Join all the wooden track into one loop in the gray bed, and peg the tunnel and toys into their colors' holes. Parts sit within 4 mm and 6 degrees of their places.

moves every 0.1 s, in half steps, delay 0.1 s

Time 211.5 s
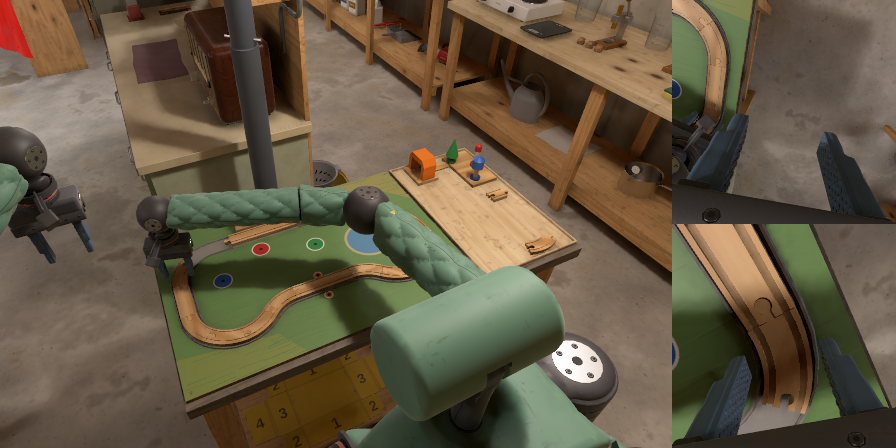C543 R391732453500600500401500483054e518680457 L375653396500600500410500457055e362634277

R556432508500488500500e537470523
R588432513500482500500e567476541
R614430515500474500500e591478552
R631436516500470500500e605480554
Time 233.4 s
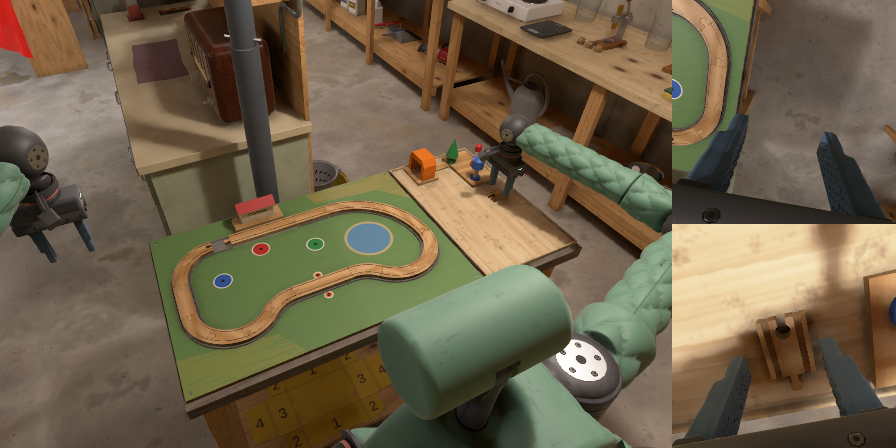C543 R625733540500600500457500590054e699682437 L376653397500600500410500457055e362635276

R499524502
R500514500
R499504498500500500471
hold
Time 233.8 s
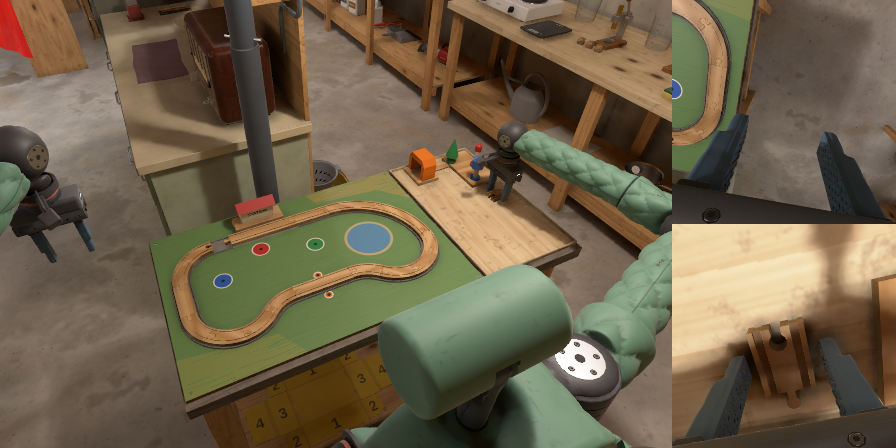C543 R625738540500600499457500590054e698683437 L376653397500600500410500457055e362635276

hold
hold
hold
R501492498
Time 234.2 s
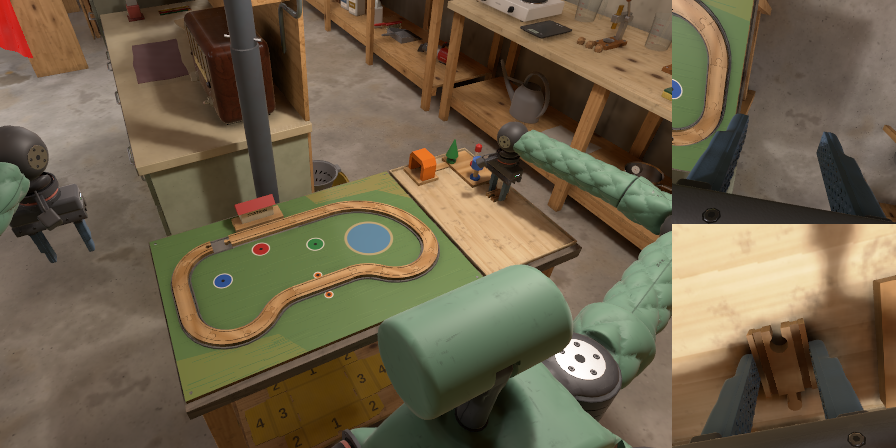C543 R625739540500600499457501590039e698683437 L376653397500600500410500457055e362635276

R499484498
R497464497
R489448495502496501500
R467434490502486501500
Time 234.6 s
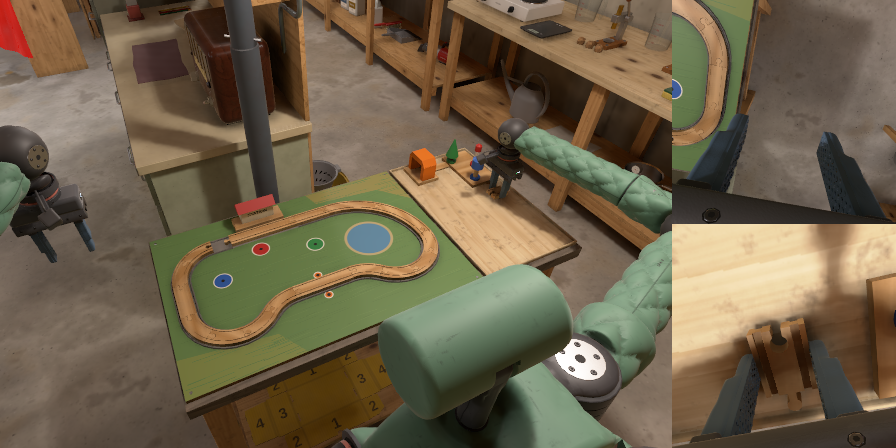C543 R625734540500600500457500590039e698683437 L376653397500600500410500457055e362635276

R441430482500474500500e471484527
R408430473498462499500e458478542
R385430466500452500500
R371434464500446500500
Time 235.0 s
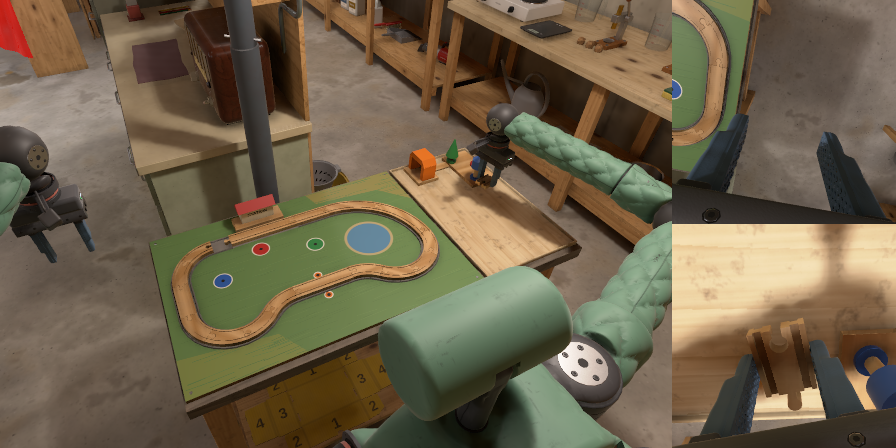C543 R609720536500600500438500578040e695680441 L376653396500600500410500457055e362635276

R371442464500446500500
R369460463500444500500
R368478461500444500500e424488559
R370490462500444500500e420488558
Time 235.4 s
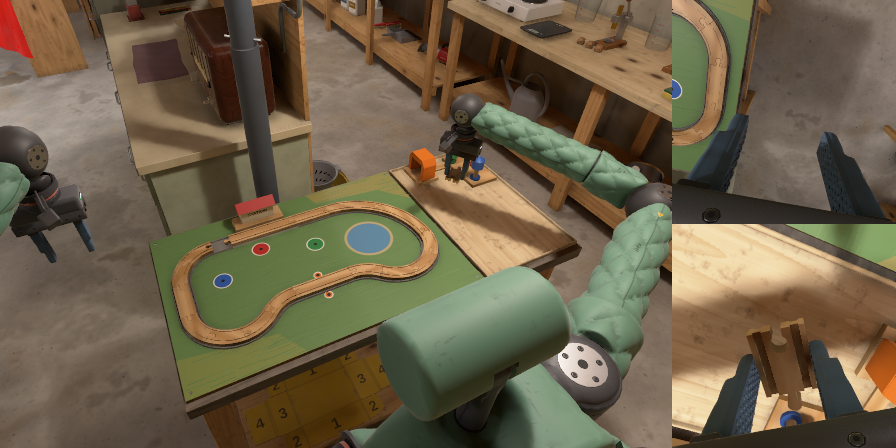C543 R581710529500600500411500546039e683677452 L376653397500600500410500457055e362635276

R371494462500444500500e417496557
R367498463499444502500e410500557
R371498464499446502500e408494552
R370498462499444502500
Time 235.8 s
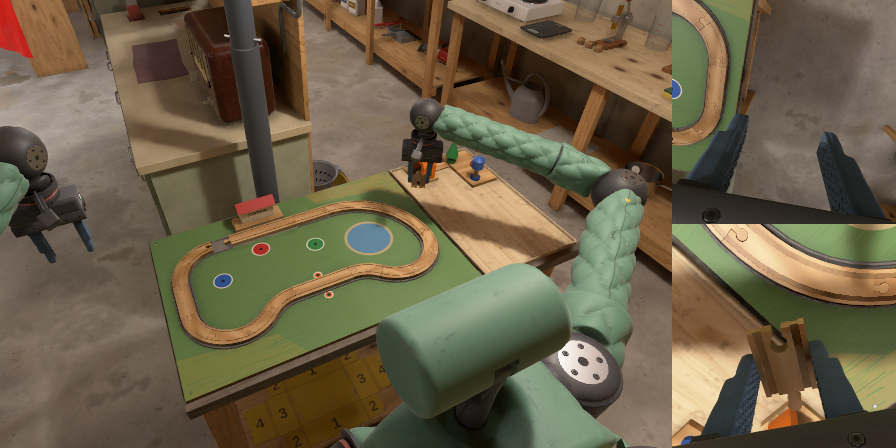C543 R553710522500600500400500507039e667675463 L375653397500600500410500457055e362634276

R371496464500444500500
R369496463500444500500
R371498464500444500500e390498541
R369498463499444502500e383494536
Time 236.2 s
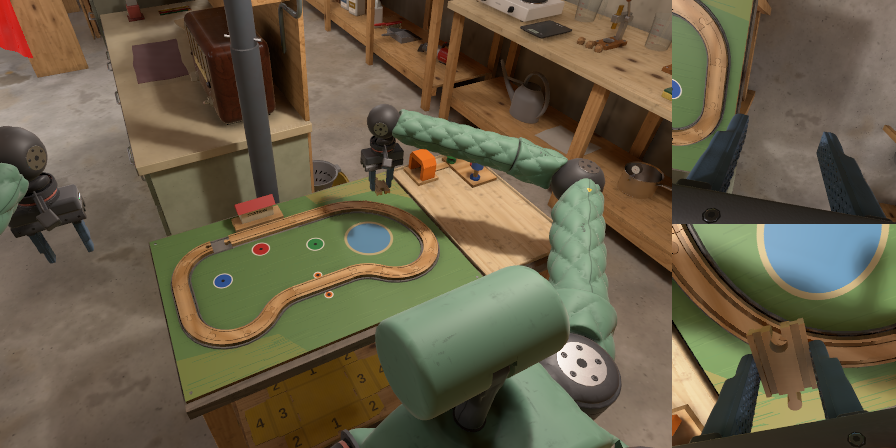C543 R525710514501600500406501466039e646674474 L375653396500600500410500457055e362635276

R370496462501444502500e380494531
R373496465501446502500
R373496465500446500500
R371498464500444500500
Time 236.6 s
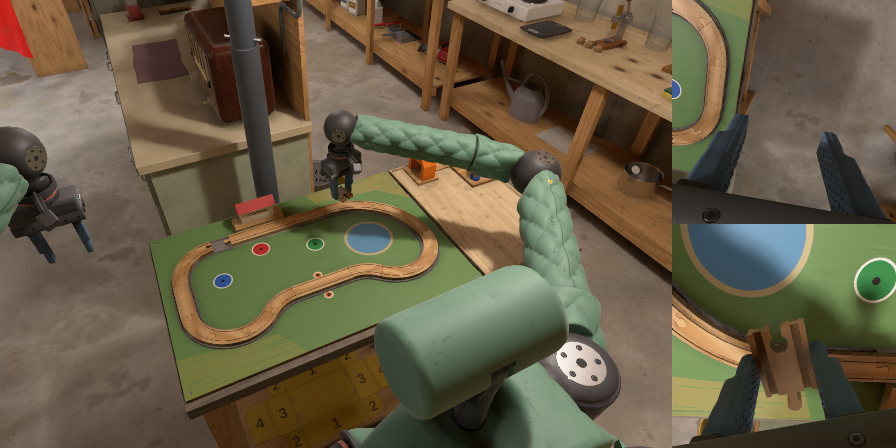C543 R496709507500600500428500431039e622672480 L375653396500600500410500457055e362635276

R371498464501444502500e368500509
R371498462501444502500e372498502
R375496463500444500500e370498495
R373496463500444500500e362500488
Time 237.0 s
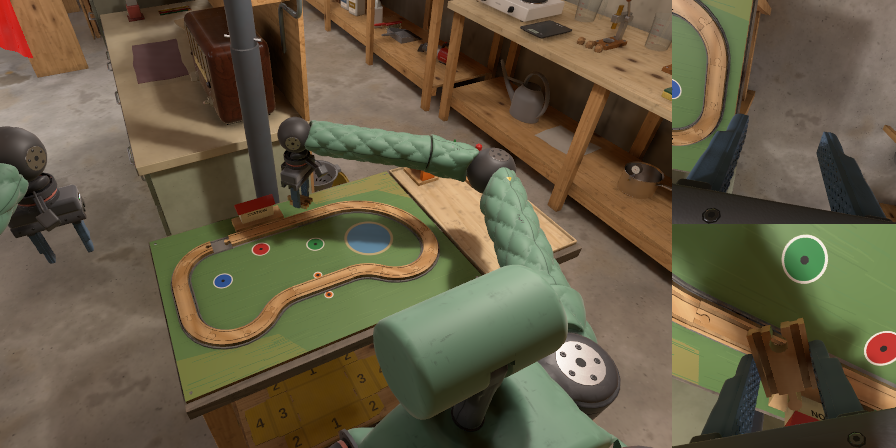C543 R468710499500600500463500407039e595672483 L375653396500600500410500457055e362635276

R369496463499444502500e359504482
R371498464501446502500e364504474
R375502465501446502500e362504468
R377512464501446502500e366508460
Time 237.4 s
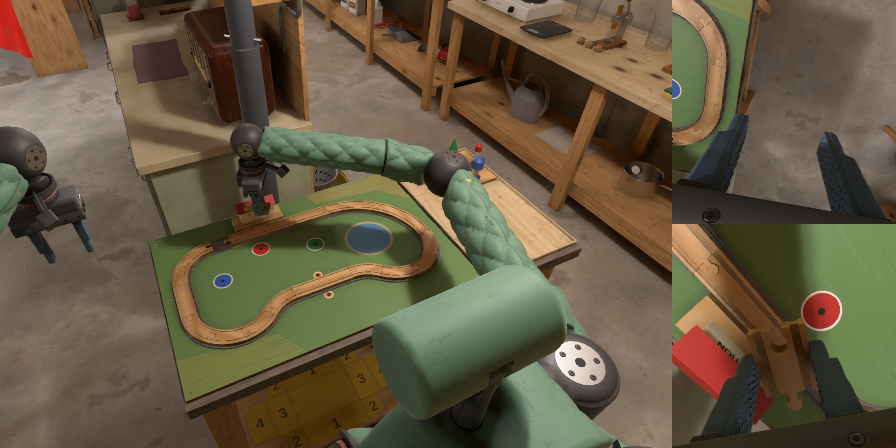C543 R439710492501600499504499400039e568671479 L375653396500600500410500457055e362635276

R382526467501448502500
R398540472502456501500
R427550480502468501500
R462554489501482502500
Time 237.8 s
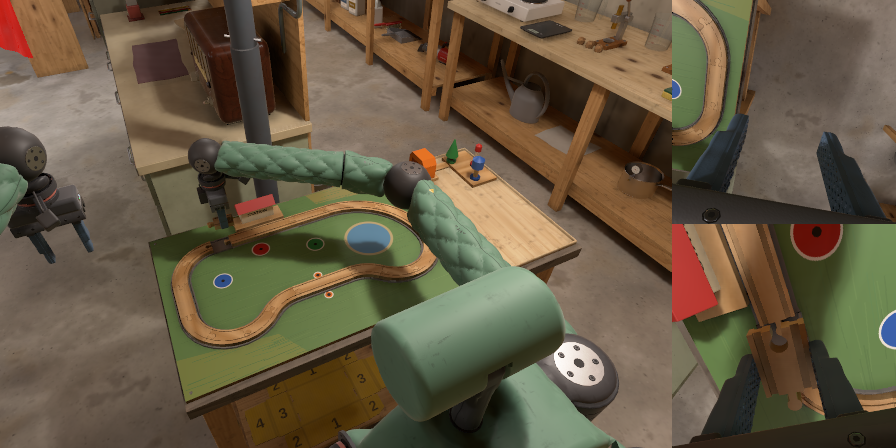C543 R415717486501600500538499407039e543673471 L375653396500600500410500457055e362635276

R487556496499492502500
R500548500e481530492
R502540499
R502526499
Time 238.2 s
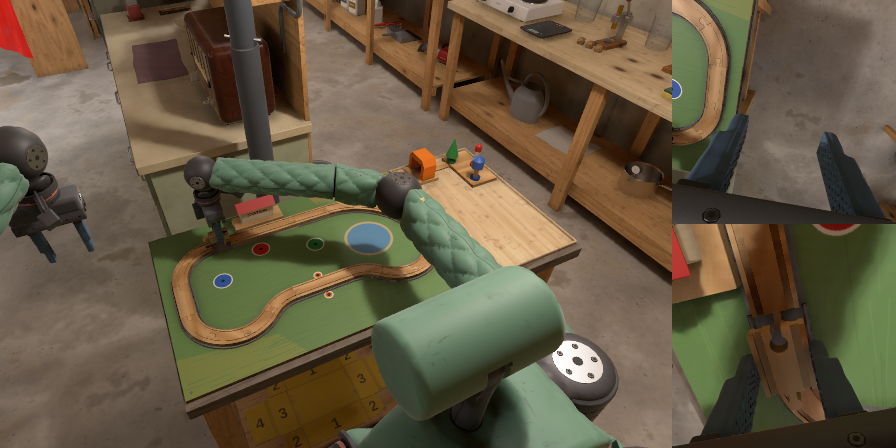C543 R412729485500600499543499410039e538679469 L375653396500600500410500457055e362634276

R502514499
hold
hold
R504498499
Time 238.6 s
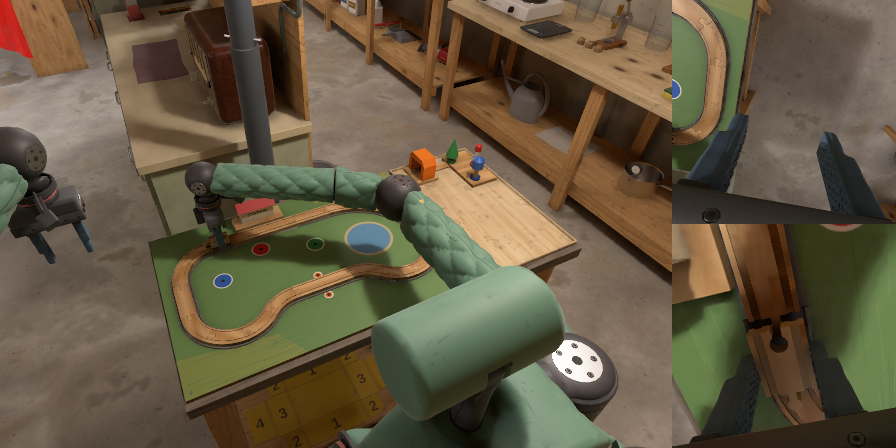C543 R411732485500600500543500410039e538681469 L375653396500600500410500457055e362634276

hold
hold
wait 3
R504496499
R506496500
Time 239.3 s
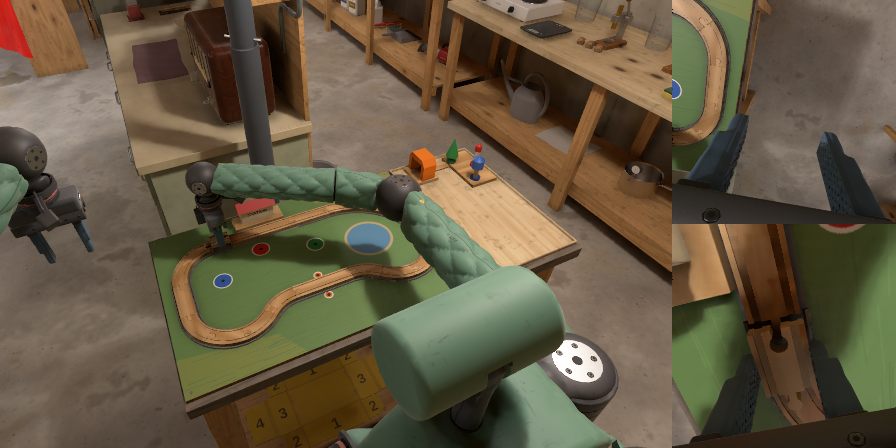C543 R412732485500600500543500410039e538681469 L375653396500600500410500457055e362634276

hold
hold
hold
R501498498503500497500
R500498500504500493500
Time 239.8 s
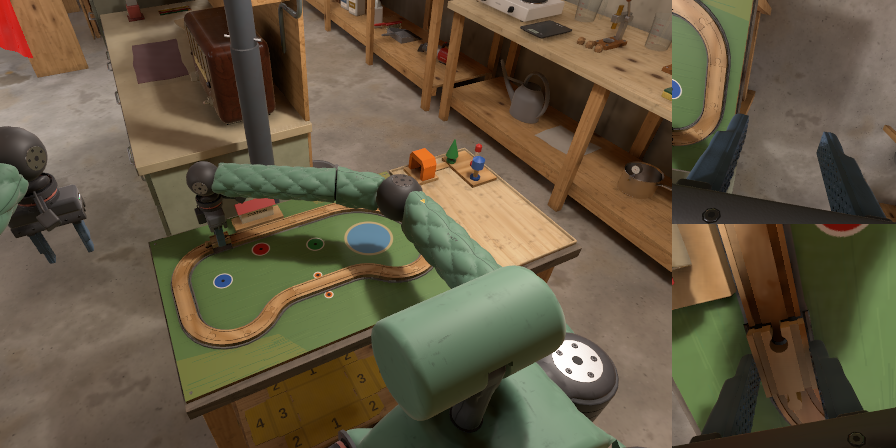C543 R412732485500600500543500410039e538681470 L375653396500600500410500457055e362634276

R501498498504500493500
R502500499504500495500
R502500499503498497500
R502500499
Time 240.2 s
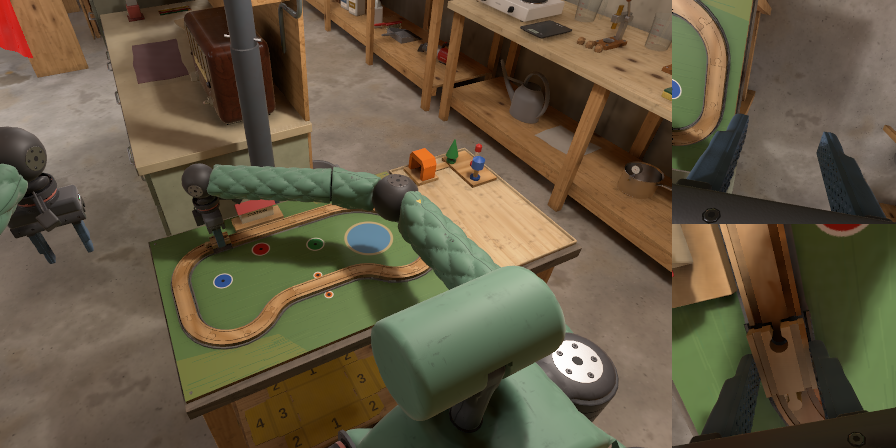C543 R412733485505600502543500410039e536680468 L375653396500600500410500457055e362634276

R502500499501500498500
R502502499
R501500498
R501500498499500504500
